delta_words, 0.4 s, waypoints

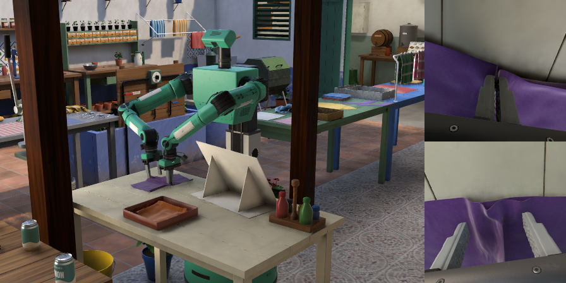R -311 853 2772, 11 99 -9, 67 -1 74, 66. L -226 863 2689, -4 100 5, -68 1 -74, 3. Base. Camera 887, 0 24 97, 100 1 0

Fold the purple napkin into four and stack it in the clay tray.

R down 8 tipaway 0 close 12 L right 0 tipaway 0 open 2 B500501500
